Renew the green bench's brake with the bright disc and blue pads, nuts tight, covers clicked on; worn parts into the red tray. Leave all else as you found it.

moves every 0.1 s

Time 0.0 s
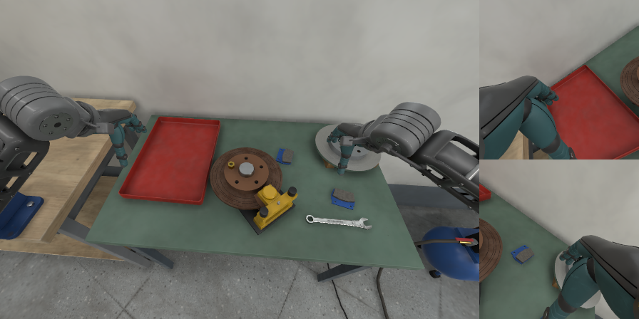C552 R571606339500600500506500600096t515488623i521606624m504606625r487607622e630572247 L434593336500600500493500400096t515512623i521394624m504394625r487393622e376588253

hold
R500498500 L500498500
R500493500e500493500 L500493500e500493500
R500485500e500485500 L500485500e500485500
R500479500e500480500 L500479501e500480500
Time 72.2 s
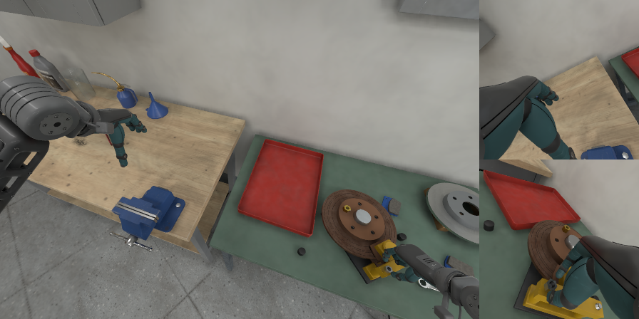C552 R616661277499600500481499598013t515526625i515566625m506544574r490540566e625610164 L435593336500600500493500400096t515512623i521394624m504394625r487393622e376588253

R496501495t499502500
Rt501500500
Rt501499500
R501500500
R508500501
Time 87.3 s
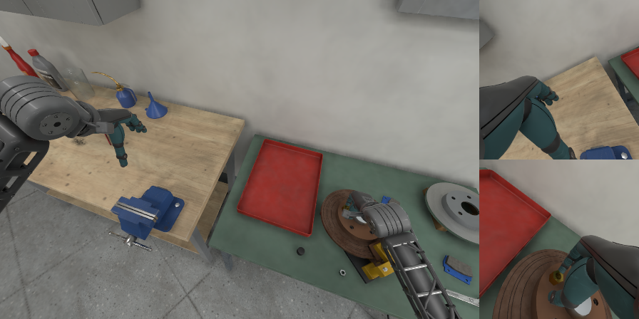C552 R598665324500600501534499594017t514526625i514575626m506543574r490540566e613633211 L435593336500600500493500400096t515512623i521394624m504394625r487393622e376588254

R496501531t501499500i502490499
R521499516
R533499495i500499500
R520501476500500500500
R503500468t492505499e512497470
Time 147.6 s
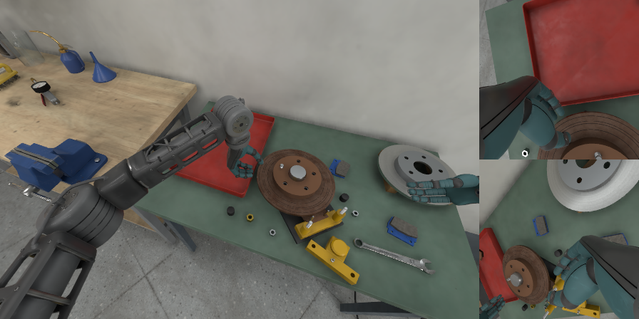C552 R613604313402519509521591535029t515525625i521569625m504569626r488570622e644581209 L516623342570571504571429503029t515475625i521431625m504431625r488431622e430587285

R486518517492500500500e493516526
R483516518492499499500e492512527
R480513519492499498500e491509529
R479510519492499496500e491503529
R479508519493498495500e490501529
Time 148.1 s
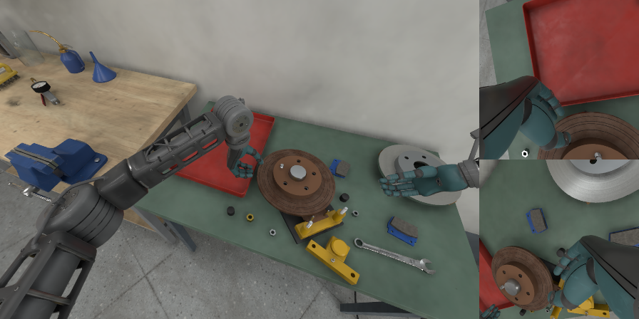C552 R603612323403523504523595521029t515525625i521569625m504569626r488570622e639587224 L516623342570571504571430504029t515475625i521431625m504431625r488431622e431587285

R479504519493498494500e489497530
R479502518493498493500e489493529
R480499518495498492500e489491528
R482497517495498491500e488490526
R484495515496499490500e489487524
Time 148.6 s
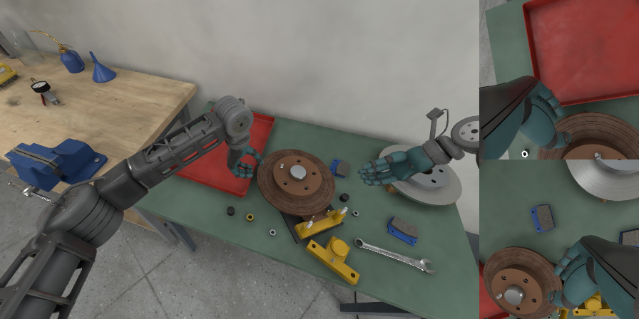C552 R592613332407536497535593511029t515525625i521569625m504569626r488570622e633584240 L516623342570571504571430504029t515475625i521431625m504431625r488431622e430587285

R486493515496500489500e488487522
R488492514497500489500e488486521
R490491512498500490500e489486519
R492490511498500490500e490484515
R493489510498501490500e490484514
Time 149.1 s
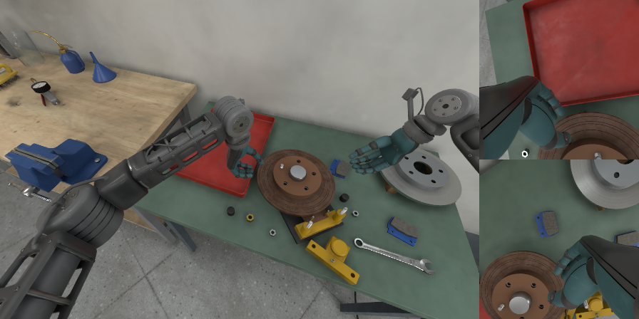C552 R586609339416553494553585506029t515525625i521569625m504569626r488570622e627576250 L516623342570571504571430504029t515475625i521431625m504431625r488431622e430587285

R495489510499501491500e490485514
R496490508499501492500e492486509
R497490507500501492500e493487508
R498490506500501493500e493489507
R499491505500501494500e494490506
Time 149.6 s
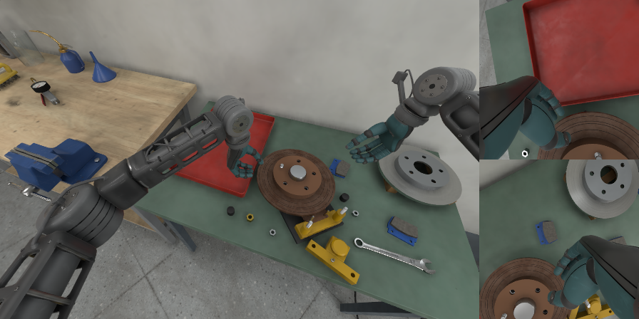C552 R584604344425566495565576505029t515525625i521569625m504569626r488570622e622569256 L516623342570571504571430504029t515475625i521431625m504431625r488431622e430587285

R500493504500501495500e495491505
R500495503500501496500e496494504
R500496502500501497500e497496503
Re499495501
R500499501
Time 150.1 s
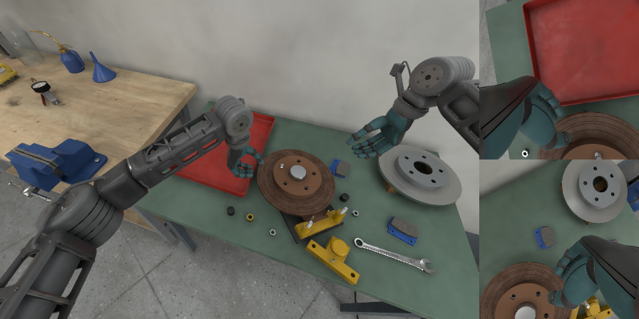C552 R584602345429570496570571503029t515525625i521569625m504569626r488570622e620565258 L516623342570571504571429503029t515475625i521431625m504431625r488431622e430587285

hold
hold
hold
hold
R500512500 L502499498
R500525500 L503498496500500499500
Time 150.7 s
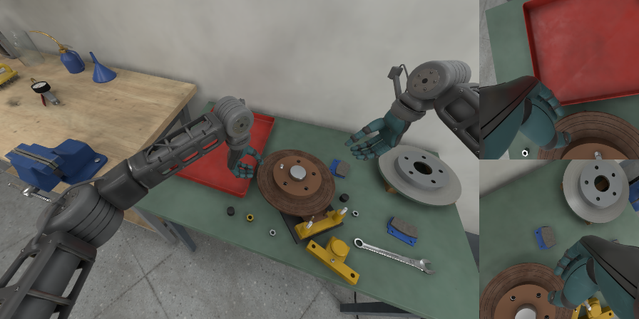C552 R584605345429570496570571504029t515525625i521569625m504569626r488570622e620566258 L517623341571571504571429503029t515475625i521431625m504431625r488431622e430587285

R500536500
R500540500 L501500499
R501536500
R501527500 L500500500
R500515500
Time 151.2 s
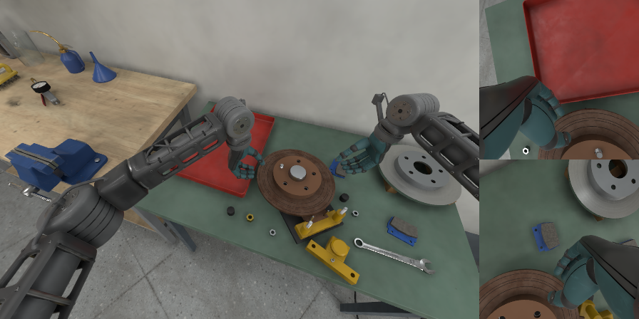C552 R584623345429570496570571504029t515525625i521569625m504569626r488570622e621573257 L517622341571570504570429503029t515475625i521431625m504431625r488431622e430587285

hold
R500500501
hold
R500501500 L501502500
R497512500500499499500 L502512500
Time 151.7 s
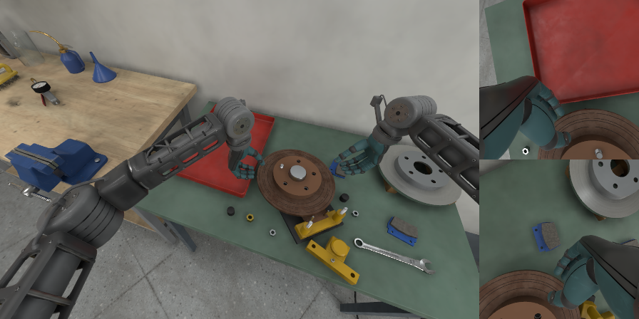C552 R584624346429571496570571504029t515525625i521569625m504569626r488570622e621574257 L517623341571570504570429503029t515475625i521431625m504431625r488431622e430587285

R495523500 L504524500
R495529500 L503530499
R497529500 L503528500
R495522500e498506501 L505522500
R492514500e498502502 L509514501
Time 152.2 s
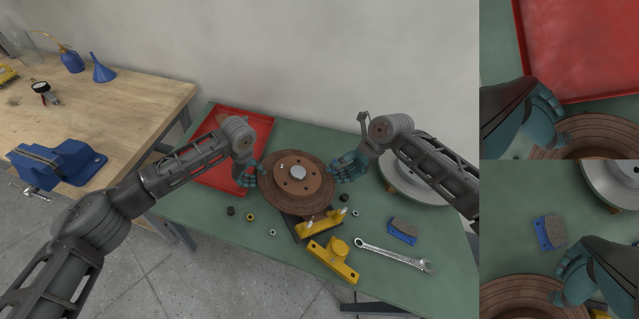C552 R581637345430571495571571504029t515525625i521569625m504569626r488570622e620579257 L520637341571570503570429504029t515475625i521431625m504431625r488431622e432593284

R489506500 L511507501
R488502500 L512502500
R492500500 L508500500
R497500499
hold
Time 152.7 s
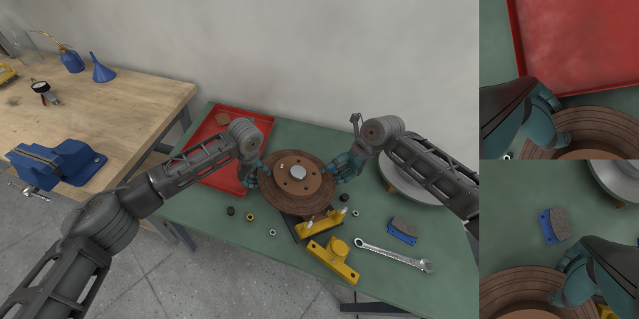C552 R577638345430571496571570504029t515525625i521569625m504569626r488570622e619579258 L524638341571570504570429504029t515475625i521431625m504431625r488431622e436593284

Rt500507500i500495500m500494500r500495500 Lt500495500i500505500m500505500r500505500
hold
Rt500507500i500495500m500494500r500495500 Lt500495500i500506500m500505500r500505500
Rt500506500i500500499m500494500r500501500 Lt500495500i500501500m500505500r500499500
Rt500501500m500494500 Lt500496500m500505500
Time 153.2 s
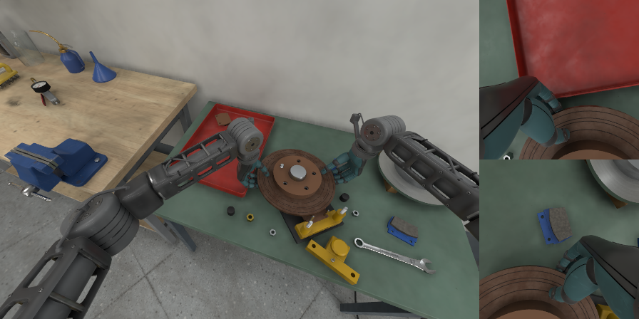C552 R578638345430571496571571504017t515532625i521566625m504562626r488568622e619579258 L524638341571570504570429503018t515469625i521435626m504438626r487433622e436594284

Rt502519493i499489497m500495497r500496499 Lt500498500m500501500
Rt505535482i499477492m500490494r500493498 Lt501483494i499513496m500505497r500504499
Rt507546471i499470487m501485491r500491497 Lt504466483i499524491m500511494r500506498
Rt507543473r501491497 Lt507456473i499530486m501516492r501508497
Rt507542474m501484492 Lr501508498
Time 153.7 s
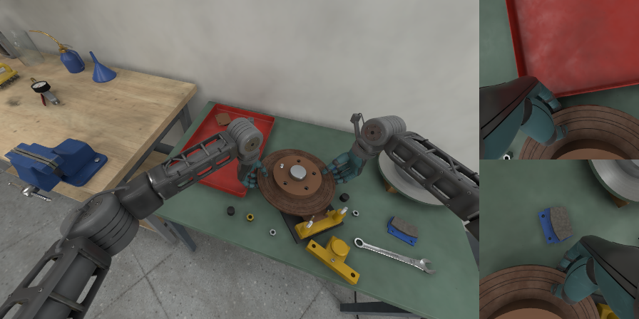C552 R577638345428570496570572504010t515538623i520563625m504562626r488566622e619579258 L524638341572569504569428503010t515463623i521438625m504439625r488434621e436594284

Rt507541475r501491497 Lt506459475i499529487m501516492
hold
Lm500516492r500508497
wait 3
R501499501500500498500 L499499500
hold
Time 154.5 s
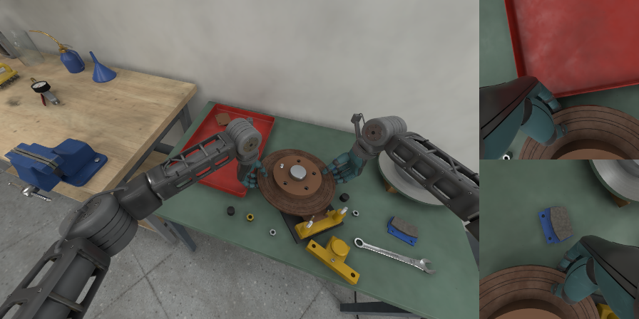C552 R577638345428569496569572504009t515538623i520563624m504561626r488566621e619579258 L524638341573569504569427503009t515463623i520438625m504439625r487435621e436594284

hold
R500494500 L499493500
R500487500 L499487500e501489503
R501480501 L500480501t507461476m501517491
R501474503t507539474i499471487m501485492r500492498 L500474501t507461475m501515492r501507498
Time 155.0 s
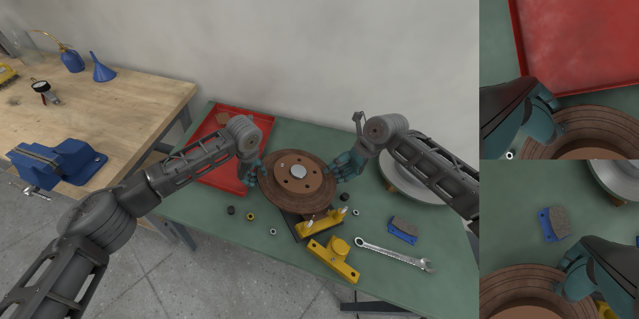C552 R577635345428569495569572504008t516541622i521566625m504563626r488567622e620579258 L524635341572569504569428504008t515460622i520436626m503438626r487435622e436592285

R501471504 L500472502
R503467503 L499468502
R503468503 L499469502t507464477r501510497
R503472504 L499473504
R503474505 L499475505
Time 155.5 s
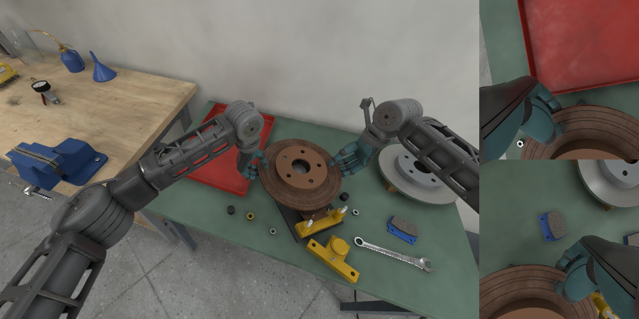C552 R577624345428569496569572504007t515543621i523566625m505565627r488570623e620575258 L524623341572569504569427503007t514459621i520436626m504437626r487432623e435588286

R503474504 L499474504
R503474504 L500475503
R503476504 L500477504
R503482505 L500483504
Rt507536477m500482491 L499490503
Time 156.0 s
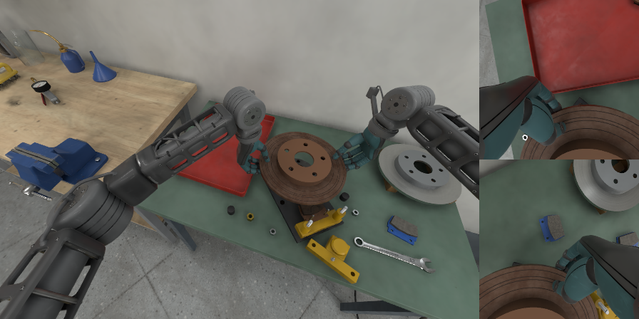C552 R577617345428569496569573504007t515543621i523566625m505565627r488570623e620572258 L524616341572569504569427503007t514459621i520436626m504437626r487433623e436584287

hold
hold
Le502491502
L500492504e499482503
Le497473504
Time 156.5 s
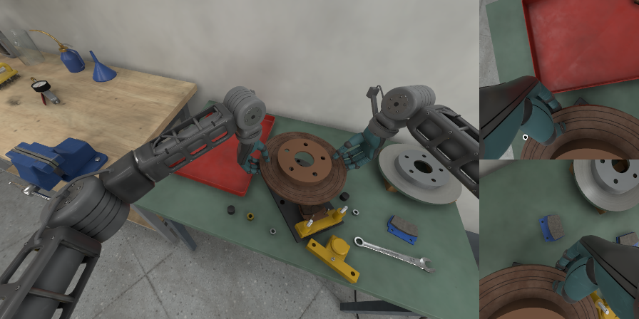C552 R577616345428569496569573504007t515543621i523566625m506565627r488570623e620572258 L524616341572569504569427503007t514459621i520436626m504437626r487433623e435582287

Le496471503
Le496466502
Re498494502 Le499468503
Re498493502 Le502469500
L500493503e503466499
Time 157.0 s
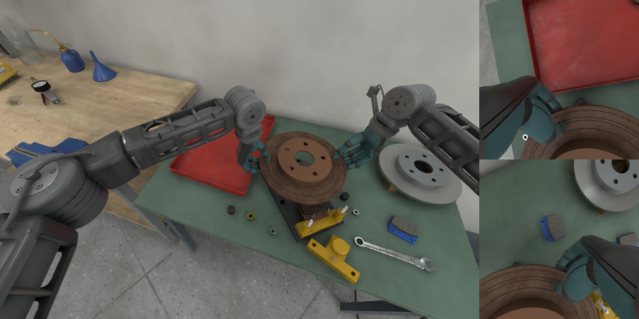C552 R577616345428569496569573504007t515543621i523566625m506565627r488570623e620571258 L524616341572569504569428503007t514459621i520436626m504437626r487432623e433567288

L500492503500501502500e504466498
R502494503500500496500 Le506471498
Le507478498
hold
hold
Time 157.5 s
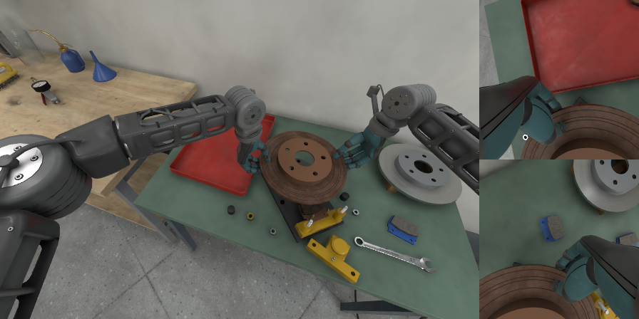C552 R577616345428569496569572505007t515543621i523566625m506565627r488570623e620571258 L524616341572569504569427502007t515459621i520436626m504437626r487432623e433556287

hold
L499494504499500503500 B502505506
B504514520
B507526537
B511537552
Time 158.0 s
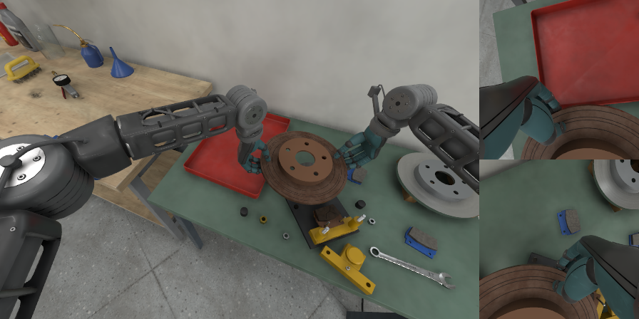C552 R578616345428569496569572504007t515543621i523566625m506565627r488570623e623571255 L524616340572569503569428503007t514459621i520436626m504437626r487432623e437556288

B515544562
B519546566
B520544564
R504494502499500496500 B519538557
B517529545
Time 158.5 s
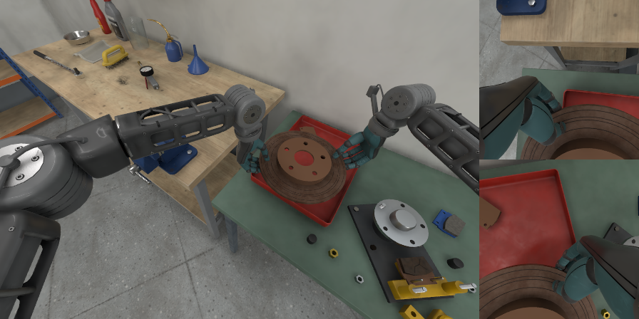C552 R577616345428569496569572505007t515543621i523566625m506565627r488570623e623571255 L523616341572569503569428503007t514458621i520436626m504437626r487432623e437556287

L503495500 B511518529
B504507512
hold
hold
hold
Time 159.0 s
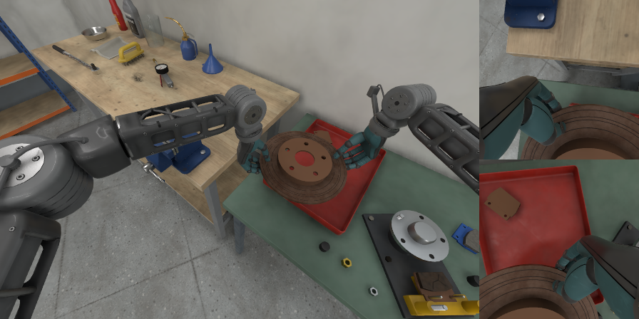C552 R578616345428569496569572504007t515543621i523566625m506565627r488570623e620571259 L524616340572569503569428503007t514458621i520436626m504437626r487432623e433556287

hold
hold
R502495503 L499494502499500503500
hold
hold
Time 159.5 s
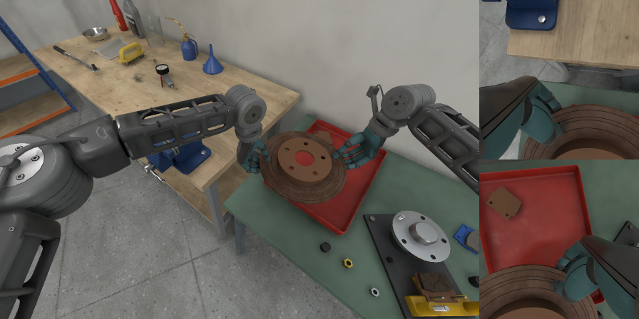C552 R577616345428569496569572504007t515543621i523566625m506565627r488570623e620571259 L524616341572569503569428503007t514458621i520436626m504437626r487432623e434556287

L499495504499500503500
R503495504500500499500 L500495503500500502500
R511498507501499499500 L508498504501499502500
R519502511503498498500 L517502507503499503500
R529506516505498497500 L527507511504498503500
